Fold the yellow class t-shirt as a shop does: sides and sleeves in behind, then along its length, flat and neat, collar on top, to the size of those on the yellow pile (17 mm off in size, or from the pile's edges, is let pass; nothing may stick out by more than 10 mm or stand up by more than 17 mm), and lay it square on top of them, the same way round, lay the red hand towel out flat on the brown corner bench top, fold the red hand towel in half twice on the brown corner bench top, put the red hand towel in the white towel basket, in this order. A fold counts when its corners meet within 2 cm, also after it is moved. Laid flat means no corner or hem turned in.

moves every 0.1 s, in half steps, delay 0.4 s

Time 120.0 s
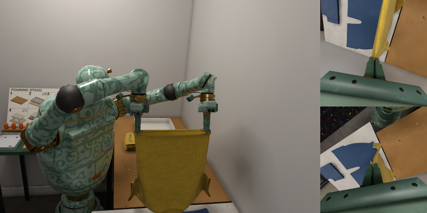C519 R487617493503599487505513599004e435568449 L563615508506593464483536592004e524595581

R490516542504496502500 L492516543
R489518548504496502500 L491516549504500500500
R489518553504496502500 L491516554
R489518555504496502500 L491514554504500502500
R489518553504496500500e524518523 L489516553504500502500
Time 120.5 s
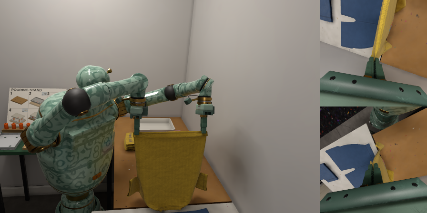C519 R486623502502599489500511599004e439571451 L561622516506594467483533593004e525598590

R490518551504496500500 L490518551504500500500
R490518547504496502500 L491518549504500500500
R490520547504494502500 L492516547504500500500
R491520545506494501500 L493518546
R489520544506496501500 L491520545504500502500
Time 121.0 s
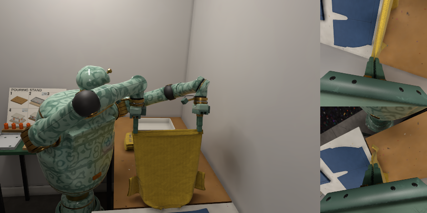C519 R483629517501600492496508600004e446575458 L558627532505595471482530594004e523603605

R490520542504496500500 L492520543504500500500
R492522543504496500500 L492520543504500500500
R491520540506496501500 L493518541504500502500
R492522538506494501500 L493520541504500502500
R493522537506494501500 L494522539504500500500
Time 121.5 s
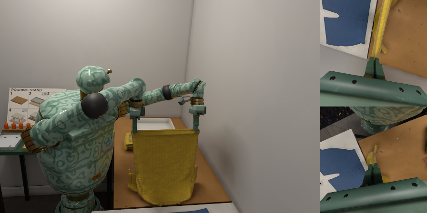C519 R480634529501600496492504600004e451579465 L556633544505596474482527595004e520606616

R492524538506494501500 L494522539
R489526539506494501500 L493524541503500499500
R491526540508494502500 L493526541504500500500
R491526536508494502500 L493524537
R494522530506496501500 L494522530
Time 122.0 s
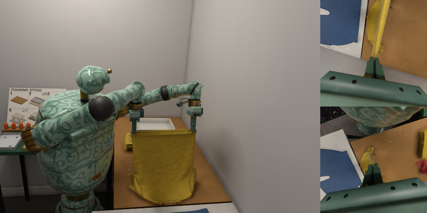C519 R479640539500600501487499599004e454583470 L554638554504597477482524595004e517610623

R495516524504496500500 L496516522502500501500
R495510515504498500500 L496510516
R496504507 L498504508
hold
hold
